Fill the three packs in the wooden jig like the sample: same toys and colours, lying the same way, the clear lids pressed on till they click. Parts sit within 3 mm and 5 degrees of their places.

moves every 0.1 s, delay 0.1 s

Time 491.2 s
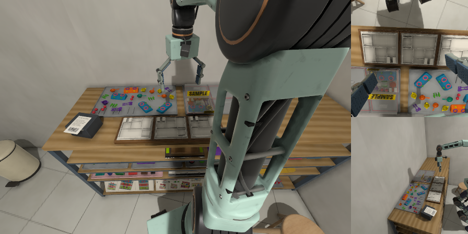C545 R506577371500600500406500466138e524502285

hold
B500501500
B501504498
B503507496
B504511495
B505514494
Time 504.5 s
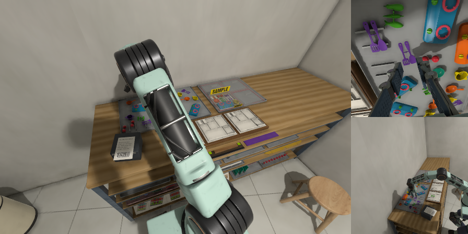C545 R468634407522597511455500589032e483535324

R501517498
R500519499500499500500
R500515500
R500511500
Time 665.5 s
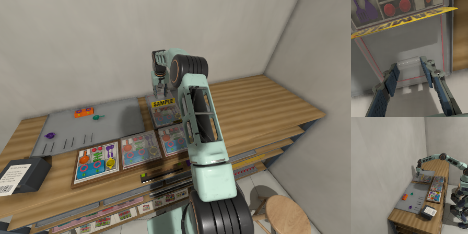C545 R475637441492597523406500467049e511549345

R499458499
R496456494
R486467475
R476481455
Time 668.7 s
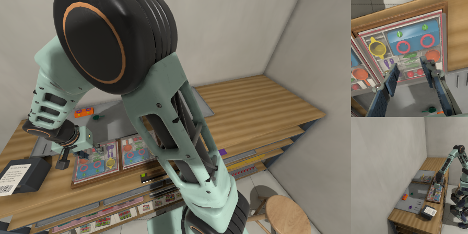C545 R414632326492597524406500466049e488512291

hold
hold
R500505501
R500507501
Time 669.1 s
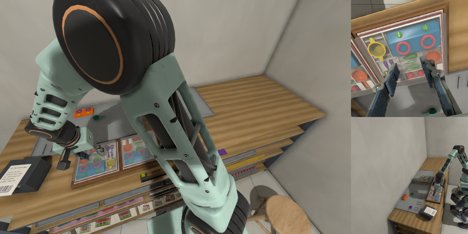C545 R414633326492597523406500466049e487512292

R500510501
R500513502
R500514502
R500515502
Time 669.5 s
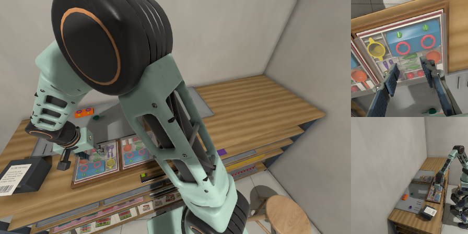C545 R413633327492597524406500466049e486513292

hold
R500514502
R500509501
R501503500
R501500500
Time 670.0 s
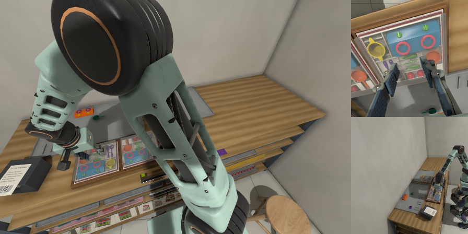C545 R414633326492597524406500466049e487512291

R501498500
hold
R500498500
hold
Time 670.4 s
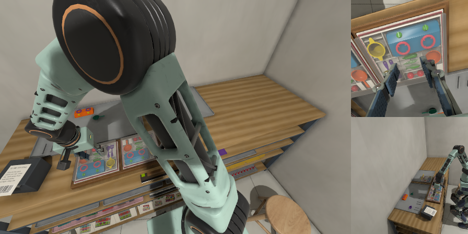C545 R414633326492597523406500466049e488512291

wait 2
R500501500
R500503500
hold
R500501500500500500511
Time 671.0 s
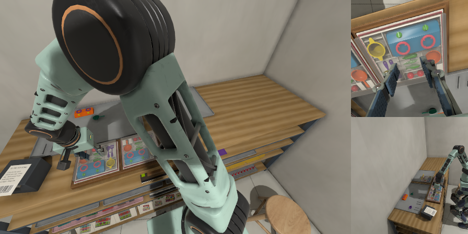C545 R414633326492597524406500466049e487512291

hold
R500501500
hold
hold
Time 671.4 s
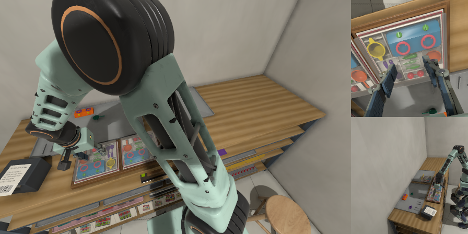C545 R414633326492597524406500466060e487512291

hold
R500492500
R500483500500500500530
R500468500
R500457500
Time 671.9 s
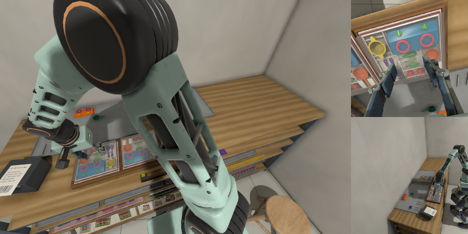C545 R414630326492597524406500466060e489511290

R500454500
R500459500
R500471501
R500482500
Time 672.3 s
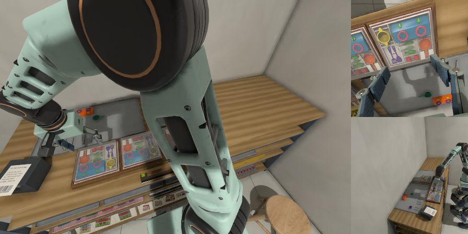C545 R414609326491597524406500466090e498507285

R499492500
hold
R500500500
hold
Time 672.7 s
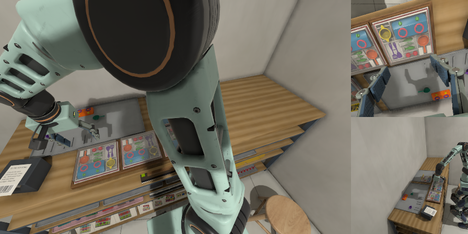C545 R414606326492597524406500466090e498507285

hold
hold
hold
hold
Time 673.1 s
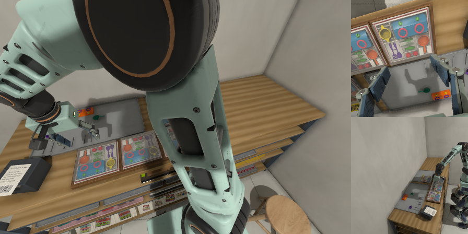C545 R414606326492597524406500466090e498507285

hold
hold
hold
hold
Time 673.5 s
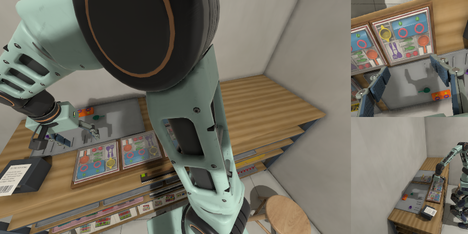C545 R414606326492597524406500466090e498507285

done
